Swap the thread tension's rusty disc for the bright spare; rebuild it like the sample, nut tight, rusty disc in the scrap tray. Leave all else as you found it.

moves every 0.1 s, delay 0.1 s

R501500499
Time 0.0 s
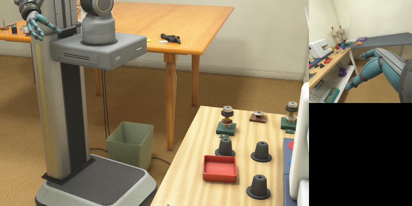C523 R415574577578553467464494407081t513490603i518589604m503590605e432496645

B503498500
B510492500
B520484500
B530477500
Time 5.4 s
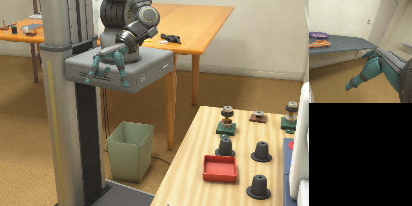C523 R476586490502582442408478467060t513489603i513588604m506536562e468498573

R628507567504467490500e510505488
R609502572505469490500e509504490
R590498572505472490500e507504492
R573495568504476491500e506503493
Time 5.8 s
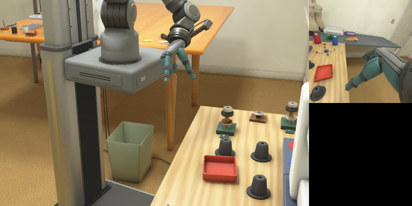C523 R520588509529582450424488436060t513489603i513588604m506536562e472500569

R557494561504480492500e505503494
R543494552503483494500e504502496
R531494540503487495500e503502497
R520496528502491497500e502501498
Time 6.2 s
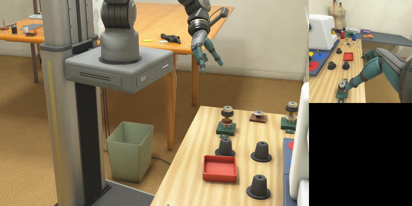C523 R543586532548580463442497419060t513489603i513588604m506536562e474501566

R511498516e501501498
R505499507
hold
hold
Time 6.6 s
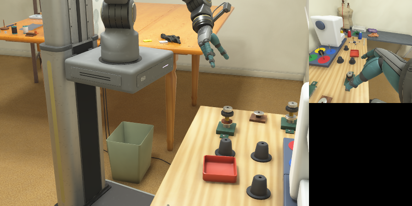C523 R546585537552579467447500415060t513489603i513588604m506536562e474501566

hold
R500501499
R500507499e499507500
R500516499e499515500
R500524500e500524500
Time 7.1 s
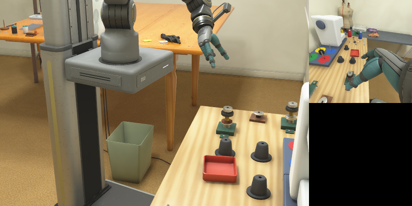C523 R546587537552579467447500415060t513489603i513588604m506536562e474503566

R501529500e501528500
R501528500e499529500
R501522499e499524500
R500513499
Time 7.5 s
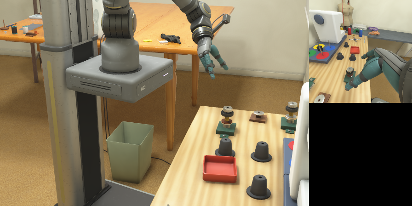C523 R547595537552579467447500415060t513489603i513588604m506536562e475510566

hold
hold
hold
hold
R502501497503503502500t500504501i500496501
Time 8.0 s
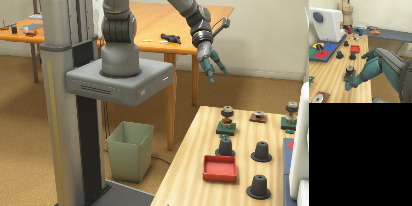C523 R547597537552579467447500415060t513489603i513588604m506536562e474513566

R503502494506507504500t500509501i500490501
R505503490509511507500t500512501i500488500
R506504488512514509500t500513500i500491499
R507505487514516511500t500512500i500491499
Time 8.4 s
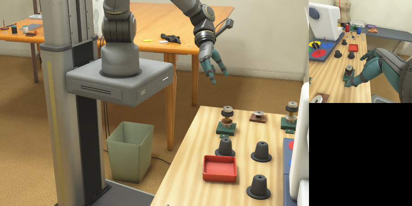C523 R547598536547582468442502419046t513498605i513577606m506536562e476514564

R507505486515517512500t500505500i500495500
R507506486515518512500t500505500i500496500
R507506486515518512500t500510499i500490499m500500499
R507506486515518512500t500501500i500499500m499500500
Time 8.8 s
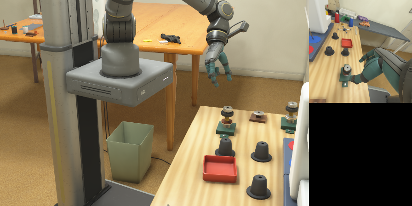C523 R549599532532591474428506431032t513508605i513569605m506536562e482520556

R507506485515518512500t500504500i500496500
R507506485514518512500t500498500i500504500
R507506485514517512500
R506508486513516511500i500503500m501500500
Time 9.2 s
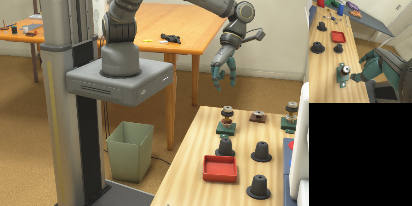C523 R551602527513598487413505451026t513512604i513566605m505536562e493531548

R505511487512515510500
R504517490509511507500e522523496
R502522494506507505500e517517498
R501518497
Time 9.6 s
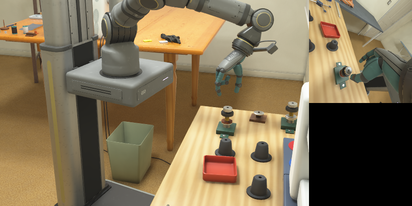C523 R552605524502600498407501464028t513511604i513568605m506536562e499538546

hold
hold
R500501499
hold
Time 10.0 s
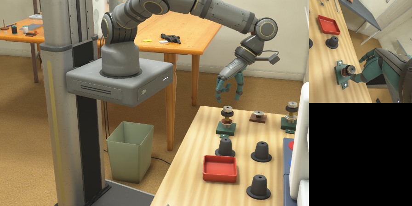C523 R552609523500600500406500466028t513511604i513568605m506536562e502540546

hold
R500503499500508500500
R500506499500518500500
R500507499500531500500
R500506499500543500500
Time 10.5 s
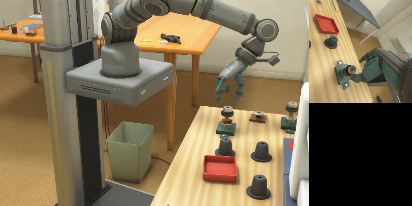C523 R552610523500600500403500477028t513511604i513568605m506536562e503543546

R499504500500554500500
R499503500500563500500
R500503500501567500500
R500503499501570500500
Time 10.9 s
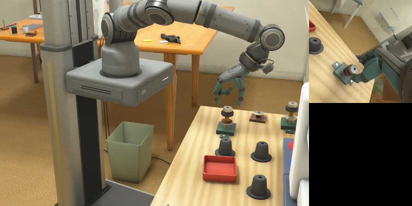C523 R552612523501600500403501526028t513511604i513568605m506536562e506548544

R500503499501570500500
R499502499501571501500e464507477
R499502500501571501500e448509472
R500502500502572500500e435513470
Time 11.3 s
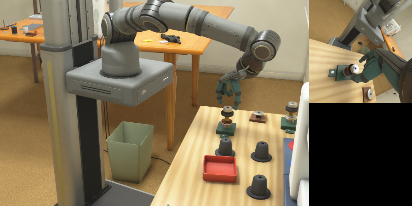C523 R552613523501600499456501590028t513511604i513568605m506536562e497553537

R500501500501571500500e426515474
R500499500501571499500e423514480
R501499500501571499500
R501499499500570499500e430493500
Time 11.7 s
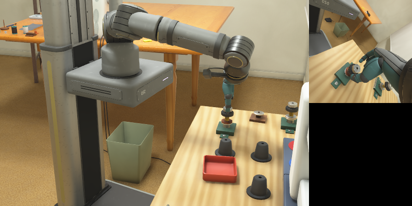C523 R552615523499600499522501597028t513511604i513568605m506536562e480556531

R500500500500564499500
R500501501500555498500e455480511
R500503501501543498500
R500505501501532498500
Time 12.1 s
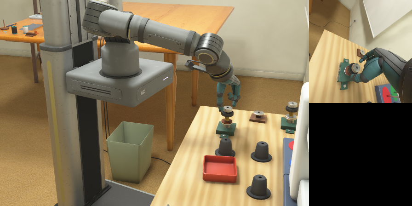C523 R552615523500600499585501553028t513511604i513568605m506536562e459551533

R500505500501519499500
hold
R500502500500504500500
hold
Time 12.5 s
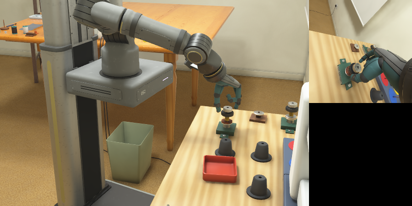C523 R552616523501600500594499534028t513511604i513568605m506536562e456548534

hold
hold
Rt500503500i500497500
Rt500505500i500495500
Rt500505500
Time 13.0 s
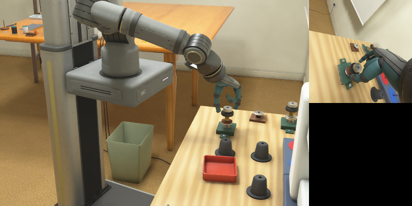C523 R552616523501600500594499533028t513512604i513567605m506536562e456548535

Rt500505500i500495500
Rt500504500i500496500
Rt500504500i500496500
Rt500503500i500496500
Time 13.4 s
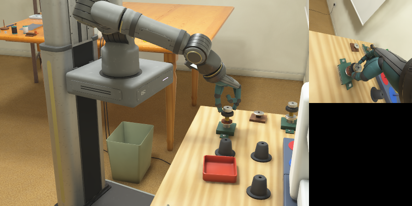C523 R552616523501600500594499533019t513518604i513561605m506536562e456548535

Rt500503500
Rt500504500i500496500
Rt500504500i500501500
Rt500504500
Rt500503499i500495499
Rt501512497i502486497m500500498
Rt502520493i503479493m500500497
R500499500500499500500t502521492i503479492
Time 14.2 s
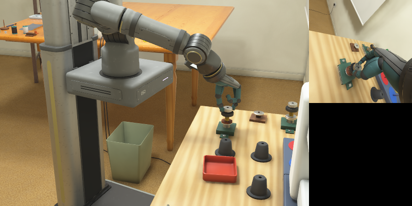C523 R552616523501600500594499533010t513524604i514556605m506536560e456548535

R500499500500494500500t502522492i503479492m500500497
R501499500500488500500
R501499500500482500500m500500497
R501499500500477500500
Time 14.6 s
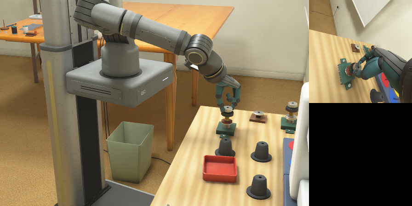C523 R552616523501600500591499542010t513524604i515556605m506536557e457550533

R500499500500472500500
R500499500500467500500m500500497
R500499500500459500500
R500499500500452500500
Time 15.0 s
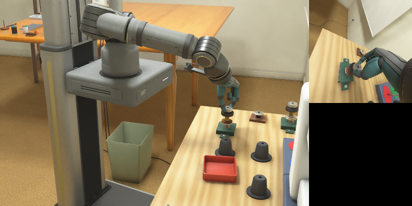C523 R552616523501600500575499566010t513524604i515556605m506537555e461555531

R500499500499443500500
R500499500499435500500t503521492m500501499
R500499501499430500500
R499499501500428501500
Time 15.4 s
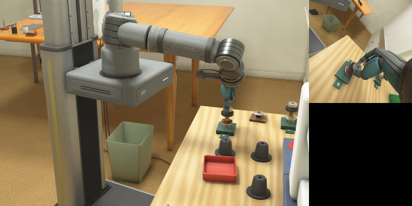C523 R552616523501600499523500597010t513524604i515556605m506537553e476562529

R499500501500427501500
R499500501500427501500e556494523
R499499500500426501500e546481526
R499499500499426501500e535469526
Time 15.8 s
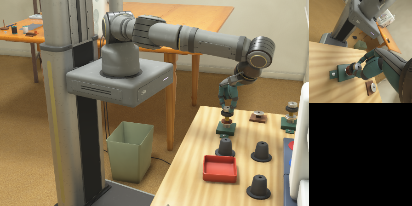C523 R552616523501600500446501584010t513524604i515556605m506537553e496564534

R500498500499426501500e524462526
R499499499499427501500e512459522
R499499499500427501500
R499499499500427501500
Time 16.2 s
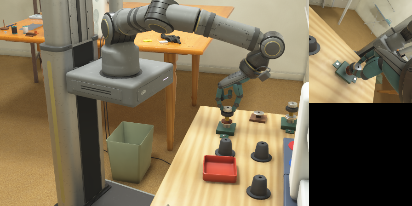C523 R552616523501600499401501510010t513524604i515556605m506537553e505550543

R499499499500427501500t504522492
R499499499500427500500
R500499499500426500500
R500499499500426500500e460466503
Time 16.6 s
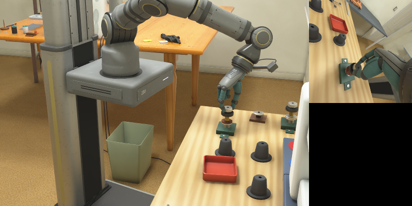C523 R552616523501600500417500444010t513524604i515556605m506537553e501541545

R500499499500426500500
R500499499499426500500
R500499499499426500500e447475505
R500499500500427500500
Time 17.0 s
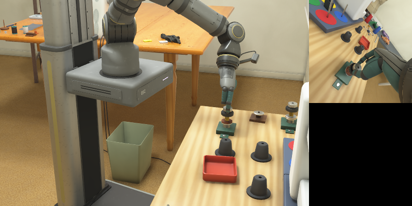C523 R552616523500600500483500401011t514523604i515555605m506537553e488531546

R501498500500427500500
R501498500500428499500e447496500
R501498500500435499500
R501498500500445498500
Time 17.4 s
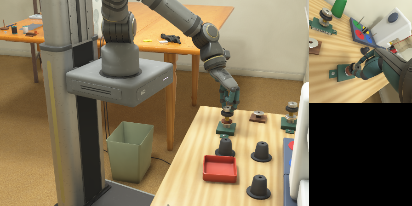C523 R552616523499600501558501419011t514523604i515555605m506537553e472526548

R501498500499463498500
hold
hold
Rt504522492i501480493
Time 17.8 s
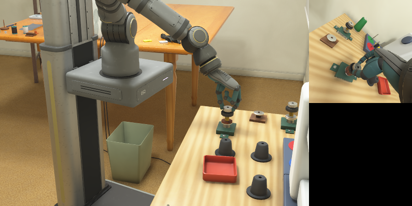C523 R552616523500600500586500448010t514524604i515556605m506537553e463528546

R501499500500499500500
hold
hold
hold
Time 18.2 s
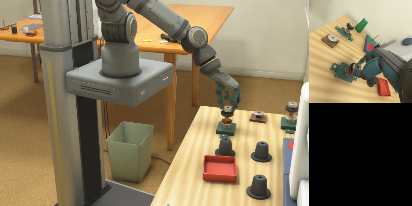C523 R552616523500600500586500449010t515524604i514556605m506537553e462528546

R501499500500501500500t502517494i501485495
R501499500500502500500t501506499i500495499
R500499500500503500500t500499500i500501500
R500499500500505500500t500499500i501501500
